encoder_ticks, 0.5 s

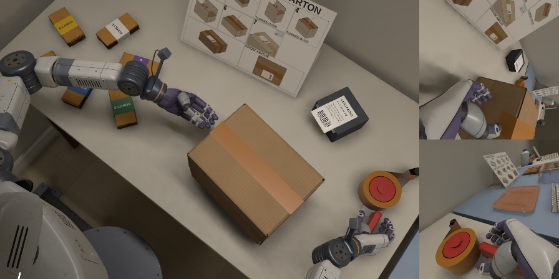R joints 85 54 -113 72 -158 30 -26, 758 -439 48, 69 36 -63, 46 -89 0, 51, tips 14 14 125, 21 79 125, 4 79 125, -12 80 122, -28 82 109. L joints 53 49 -57 109 83 -40 122, 568 50 168, 9 -100 1, -60 -4 80, 55, tips 15 -12 124, 21 -82 125, 4 -82 125, -12 -83 122, -27 -84 109. Torso joints 624. Base. Camera 273 -303 1317, 22 25 -94, 76 -65 0
3018,2657,766,2863,251,2389,1756,51,14,14,125,21,79,125,4,79,125,-12,80,122,-28,82,109,2649,2611,1400,3291,2989,1598,3434,55,15,-12,124,21,-82,125,4,-82,125,-12,-83,122,-27,-84,109,624,0,0,2048

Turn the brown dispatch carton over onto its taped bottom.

3238,2747,577,2964,677,2265,1414,54,15,12,125,21,81,125,4,81,125,-12,83,122,-28,85,109,2649,2612,1399,3293,2988,1600,3435,55,15,-12,124,21,-81,125,4,-82,125,-12,-83,122,-27,-84,109,625,0,0,2048
